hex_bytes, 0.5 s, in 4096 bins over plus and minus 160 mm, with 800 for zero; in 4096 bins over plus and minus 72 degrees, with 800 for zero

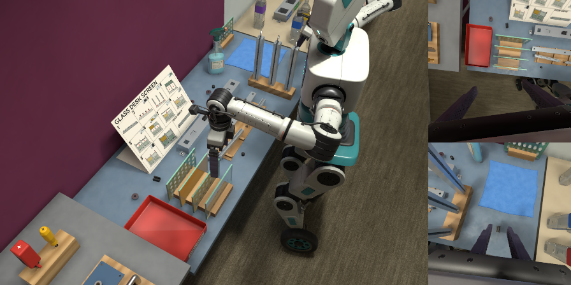R 427 1231 1675, -30 94 14, 41 -1 91, 42. L 10 1001 766, 0 100 0, 25 0 97, 128. Base. Camera 2108, -1 77 64, 100 1 0

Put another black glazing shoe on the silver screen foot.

671816BDA800800800AB0800800800800800800000800800800
